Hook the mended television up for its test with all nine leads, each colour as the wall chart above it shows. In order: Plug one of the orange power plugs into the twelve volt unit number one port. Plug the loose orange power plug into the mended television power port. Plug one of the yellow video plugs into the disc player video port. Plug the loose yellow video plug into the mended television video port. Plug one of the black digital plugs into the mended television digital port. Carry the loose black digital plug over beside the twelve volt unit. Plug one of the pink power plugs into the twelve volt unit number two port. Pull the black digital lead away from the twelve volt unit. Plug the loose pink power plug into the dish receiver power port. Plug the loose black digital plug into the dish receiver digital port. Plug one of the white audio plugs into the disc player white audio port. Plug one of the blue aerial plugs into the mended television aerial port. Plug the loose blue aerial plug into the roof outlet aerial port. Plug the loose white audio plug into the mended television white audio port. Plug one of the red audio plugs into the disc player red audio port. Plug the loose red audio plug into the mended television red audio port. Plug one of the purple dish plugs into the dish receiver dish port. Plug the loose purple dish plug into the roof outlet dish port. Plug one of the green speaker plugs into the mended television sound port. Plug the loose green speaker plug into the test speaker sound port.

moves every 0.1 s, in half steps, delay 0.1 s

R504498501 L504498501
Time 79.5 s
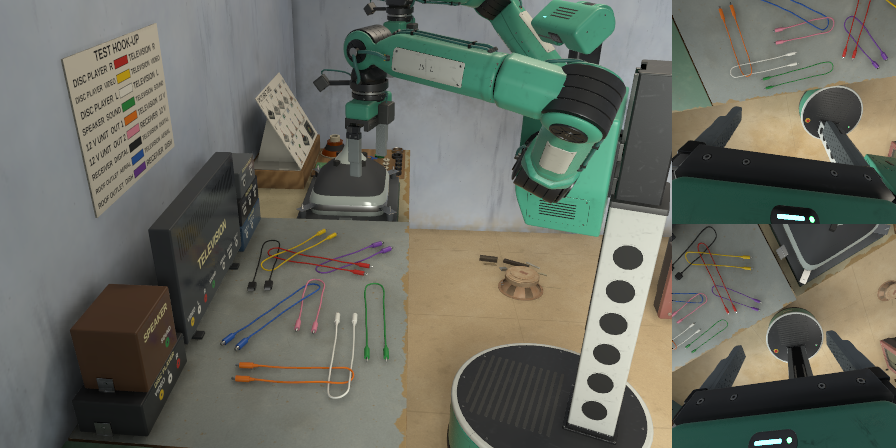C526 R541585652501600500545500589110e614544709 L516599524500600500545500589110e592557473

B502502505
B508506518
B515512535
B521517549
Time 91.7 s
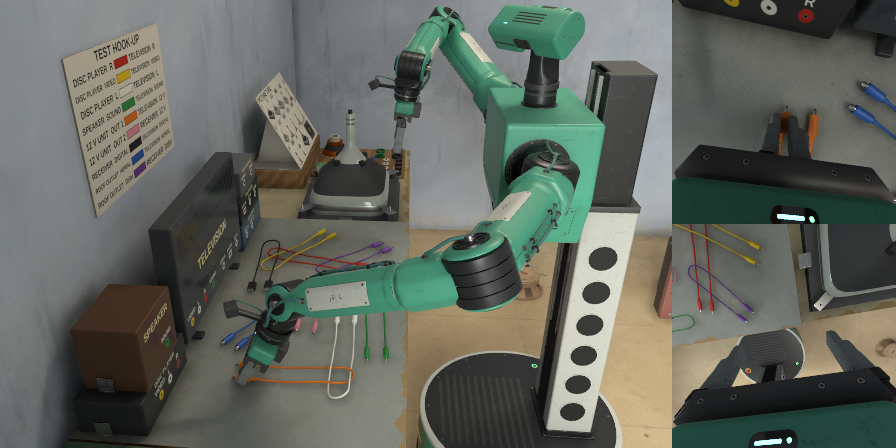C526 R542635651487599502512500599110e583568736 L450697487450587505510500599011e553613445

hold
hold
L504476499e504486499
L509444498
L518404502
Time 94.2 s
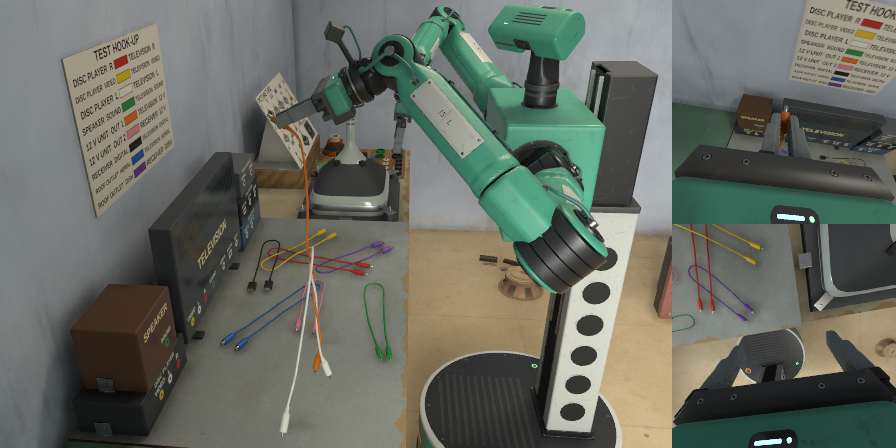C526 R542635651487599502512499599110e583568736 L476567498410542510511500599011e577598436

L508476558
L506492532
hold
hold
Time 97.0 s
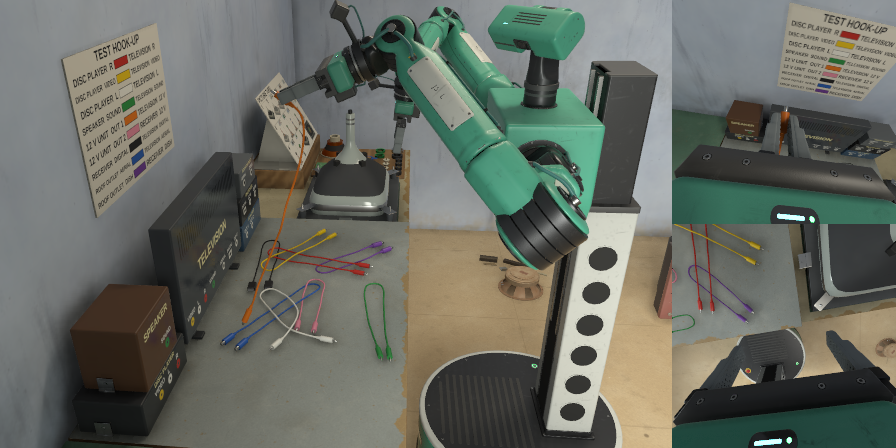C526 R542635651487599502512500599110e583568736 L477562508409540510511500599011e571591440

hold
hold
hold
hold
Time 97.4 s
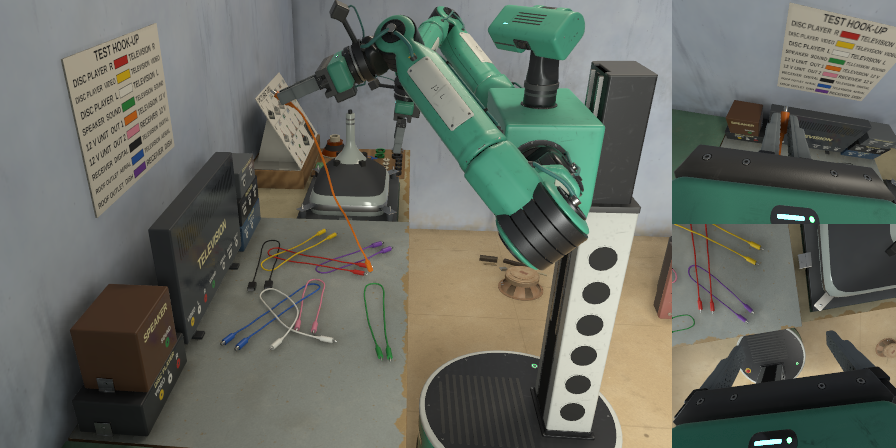C526 R542635651487599502512500599110e583568736 L477562508409540510511500599011e571591440

hold
hold
hold
hold
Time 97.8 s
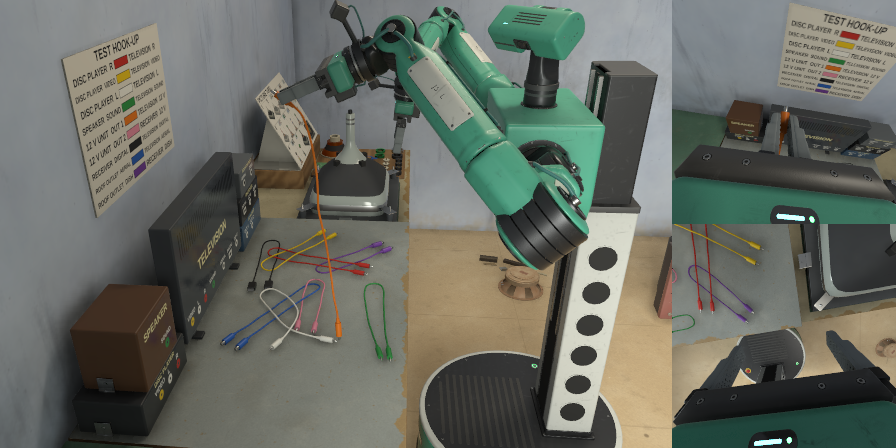C526 R542635651487599502512500599110e583568736 L477562508409540510511500599011e571591440

hold
hold
hold
hold
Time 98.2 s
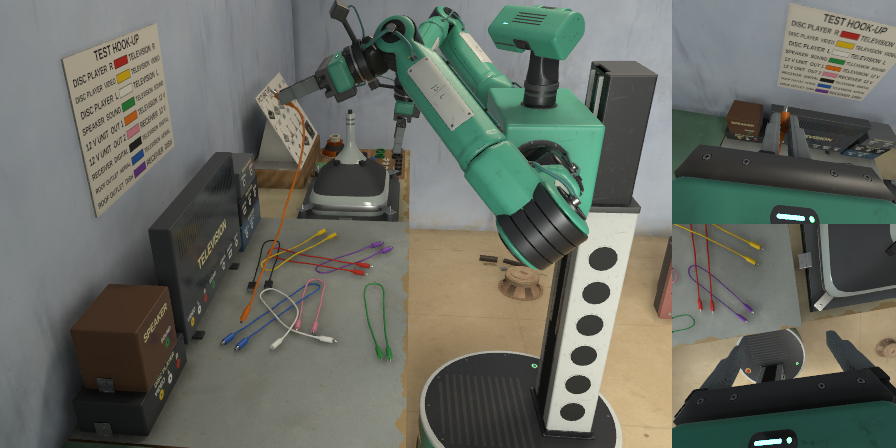C526 R542635651487599502512500599110e583568736 L477562508409540510511500599011e571591440

hold
hold
hold
hold
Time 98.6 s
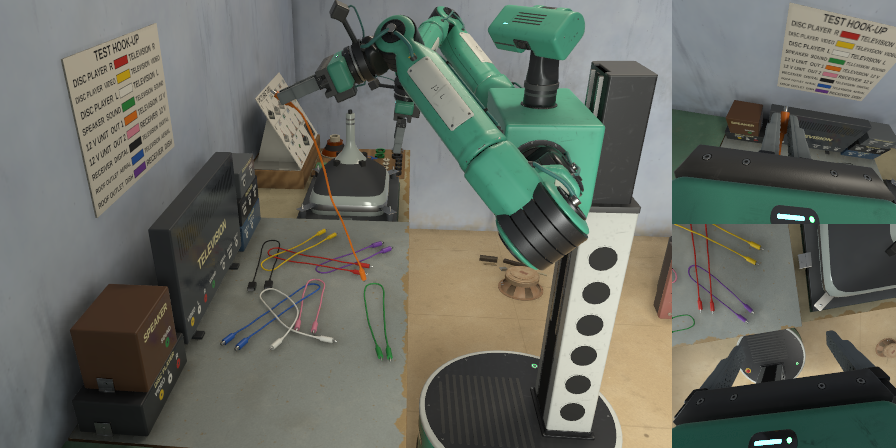C526 R542635651487599502512500599110e583568736 L477562508409540510511500599011e571591440

hold
hold
hold
hold
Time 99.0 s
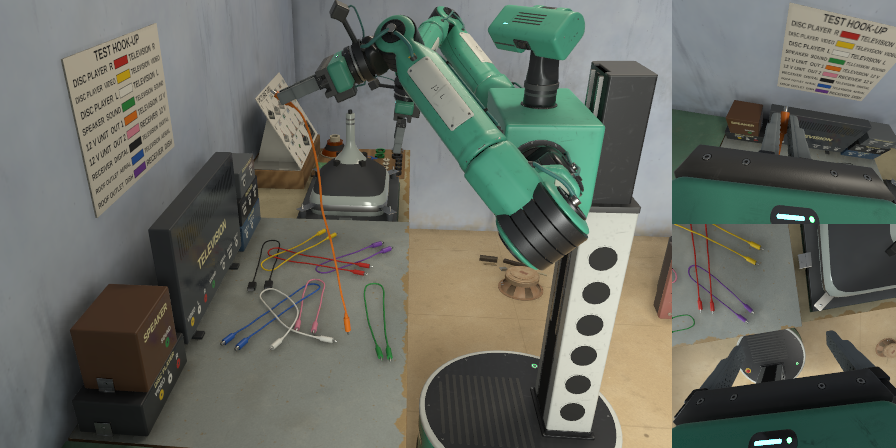C526 R542635651487599502512500599110e583568736 L477562508409540510511500599011e571591440

hold
hold
hold
hold
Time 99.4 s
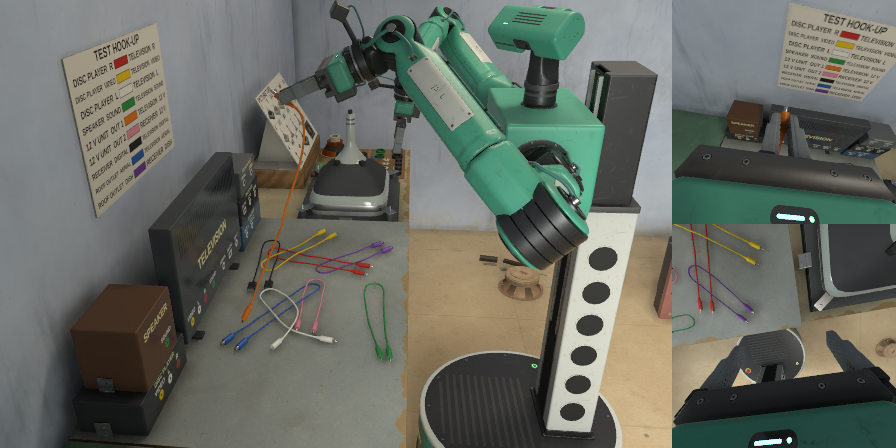C526 R542635651487599502512500599110e583568736 L477562508409540510511500599011e571591440

hold
hold
hold
hold
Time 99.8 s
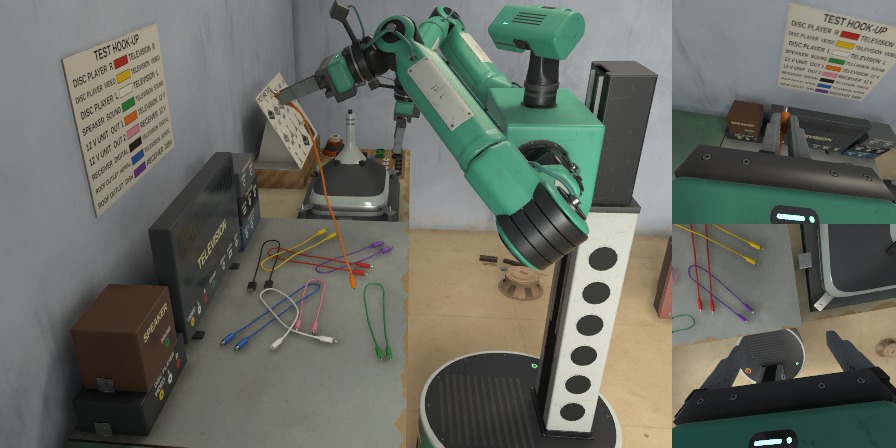C526 R542635651487599502512500599110e583568736 L477562508409540510511500599011e571591440

hold
hold
hold
hold
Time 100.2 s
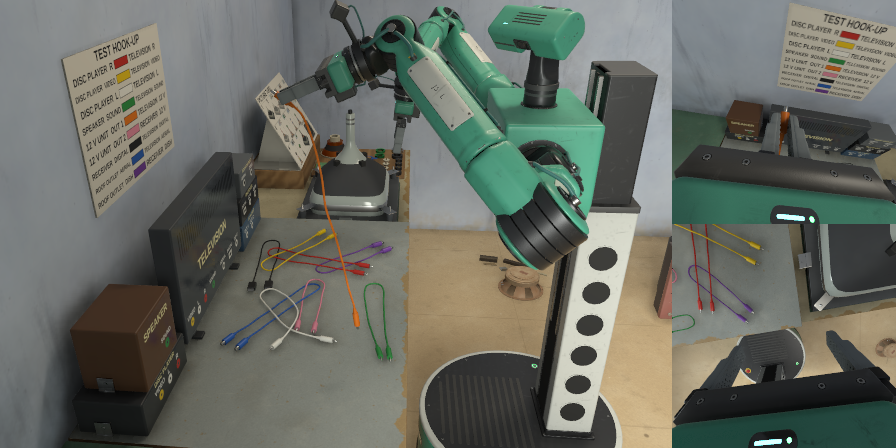C526 R542635651487599502512500599110e583568736 L477562508409540510511500599011e571591440

hold
hold
hold
hold
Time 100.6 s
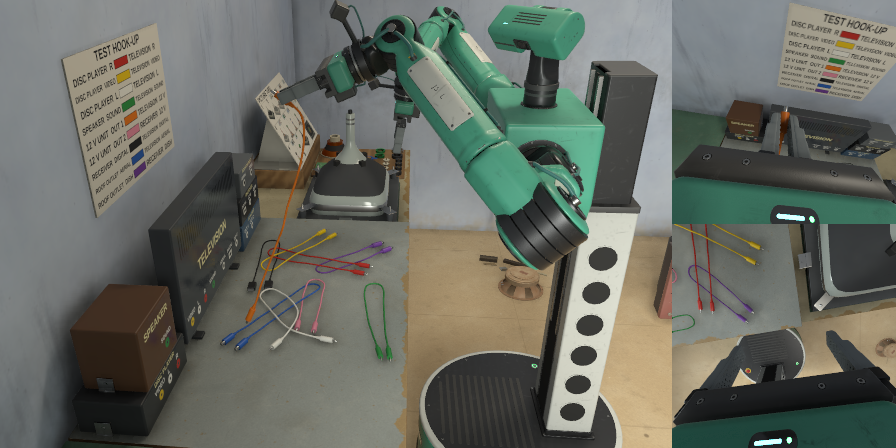C526 R542635651487599502512500599110e583568736 L477562508409540510511500599011e571591440

hold
hold
hold
hold
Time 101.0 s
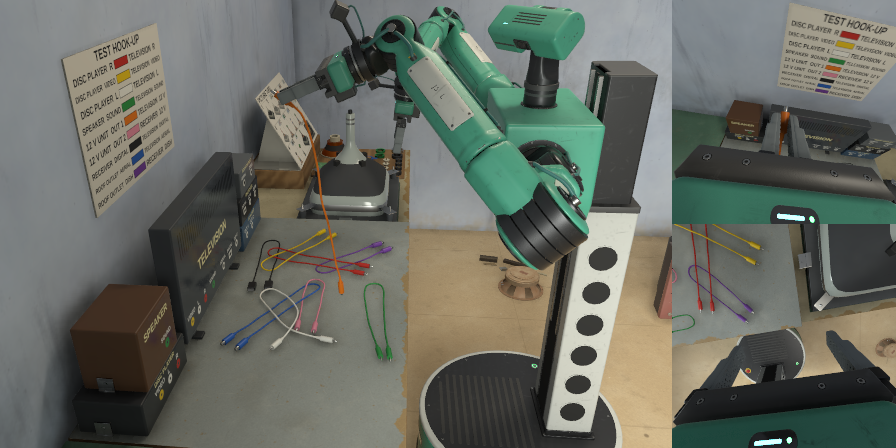C526 R542635651487599502512500599110e583568736 L477562508409540510511500599011e571591440

hold
hold
hold
hold
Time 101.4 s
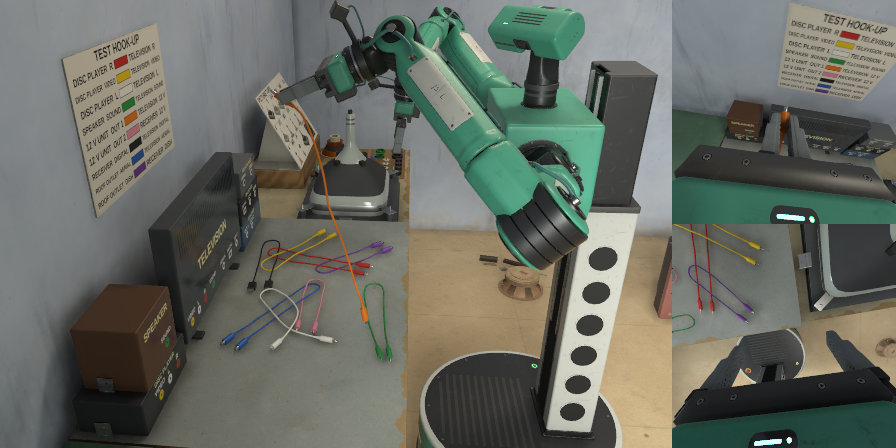C526 R542635651487599502512500599110e583568736 L477562508409540510511500599011e571591440

hold
hold
hold
hold
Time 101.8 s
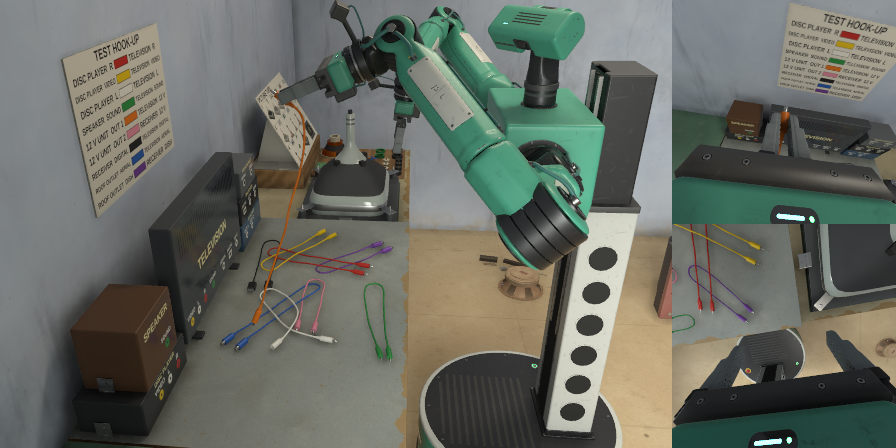C526 R542635651487599502512500599110e583568736 L477562508409540510511500599011e571591440

hold
hold
L505498528e494482507
L510500560e481466518
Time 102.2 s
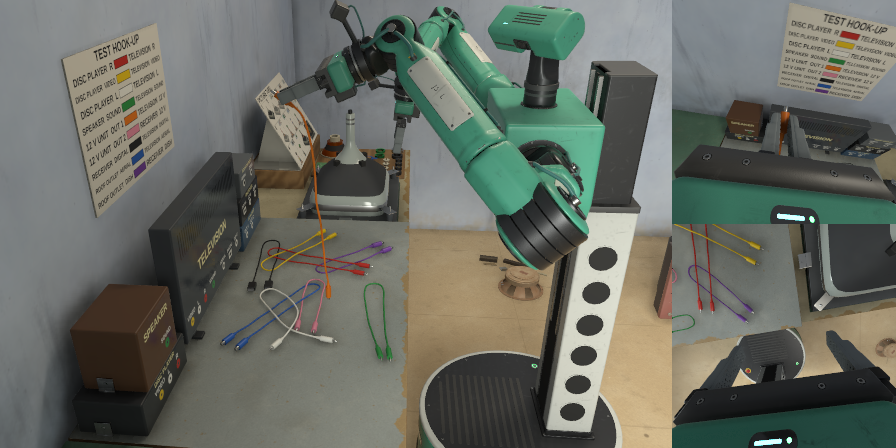C526 R542635651487599502512500599110e583568736 L477562508409540510511500599011e571591440

L514500592e464454530
L515504613e453444542
L515508623e448436551
L517516624500502498500e444440558
